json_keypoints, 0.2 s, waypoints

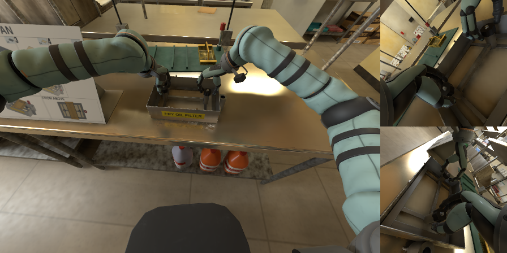R 564 -104 957, 0 -2 -100, 46 89 -2, 36, tips 13 15 104, 20 64 105, 6 63 105. L 588 65 957, -1 0 -100, -93 37 0, 36, tips 13 -15 104, 20 -64 105, 5 -63 105. Base. Camera 181 -6 1285, 56 -5 -83, -6 -100 1
{"right": {"points": [564.3, -102.2, 1077.2, 551.0, -129.2, 957.8, 576.8, -79.6, 956.8], "thumb": [12.6, 14.8, 104.4], "index": [20.0, 63.5, 105.3], "middle": [5.5, 63.0, 105.0]}, "left": {"points": [589.2, 65.9, 1076.6, 562.3, 76.0, 956.7, 614.6, 55.0, 956.4], "thumb": [12.5, -14.9, 104.3], "index": [19.9, -64.3, 105.4], "middle": [5.4, -63.4, 105.2]}, "base": [0.0, 0.0, 0.000]}

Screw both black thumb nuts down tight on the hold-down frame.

{"right": {"points": [564.3, -102.3, 1077.4, 562.8, -131.3, 957.6, 565.3, -75.4, 957.1], "thumb": [12.4, 14.2, 104.3], "middle": [5.6, 63.6, 104.9]}, "left": {"points": [589.3, 65.5, 1077.2, 561.0, 63.1, 957.3, 616.8, 66.7, 957.1], "thumb": [12.8, -14.6, 104.3], "index": [19.9, -63.5, 105.4], "middle": [5.4, -63.5, 105.2]}, "base": [0.1, 0.0, 0.000]}
